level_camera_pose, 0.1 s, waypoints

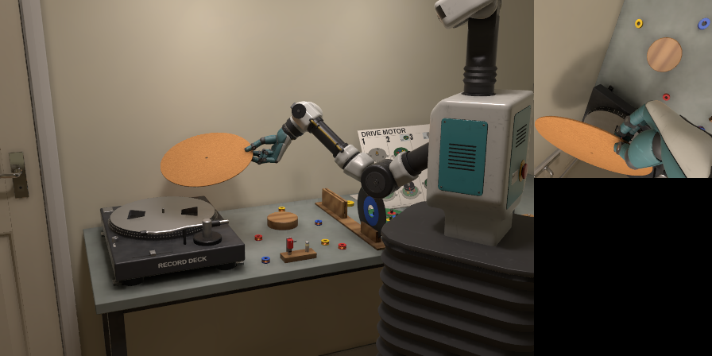R -60 444 1751, -99 12 -8, 9 96 26, 0, tips 15 40 123, 24 51 125, 7 52 125, -10 43 56, -22 42 51. Base. Camera 716, 0 29 96, 100 1 0
R485611688401512492509596526000t500500500i500500500m500500500r500500500l500500500 B500500500

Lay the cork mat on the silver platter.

R484612689401512492509596526000t507540474i493477488m498482487 B522484551
